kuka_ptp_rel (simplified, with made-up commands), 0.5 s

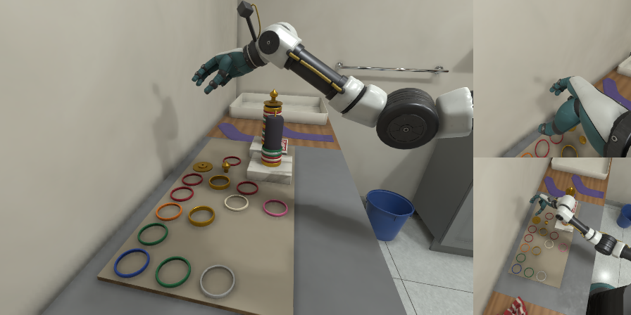R joints 65 23 57 10 -58 59, 753 -461 322, 67 34 -66, 53 -84 10, 76, tips 15 1 124, 24 92 126, 7 92 125, -10 40 66, -22 39 59. Torso joints 328. Base. Camera 577 180 438, 11 -88 -45, -99 -14 2

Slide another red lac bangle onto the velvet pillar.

PTP_REL {A1 -0.81, A2 0.91, A3 4.44, A4 0.89, A5 -1.42, A6 1.00}
GRIP(76.2)
SET_torso({t1 -47.2})
